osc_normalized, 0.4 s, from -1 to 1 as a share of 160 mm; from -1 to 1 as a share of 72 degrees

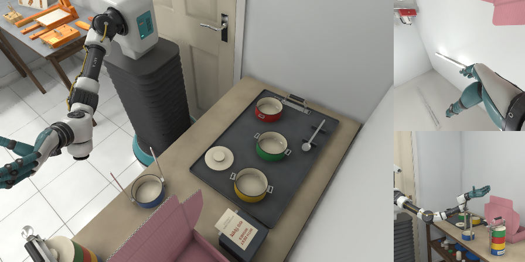R 466 -761 1282, -23 -66 71, 86 -48 -16, 96, tips 15 -12 123, 21 106 124, 4 106 125, -13 107 122, -28 104 102. Base. Camera 986 -679 1649, -44 45 -77, 78 62 -9

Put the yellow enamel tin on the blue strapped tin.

[0.301, 0.221, -0.800, 0.445, -0.508, 0.055, -1.00, 0.000, 0.000, 0.000, 0.000, 0.000, 0.000, 0.000, 0.000, 0.000, 0.000, 0.000, 0.000, 0.000, 0.000, 0.000, 0.000, 0.000, 0.000]
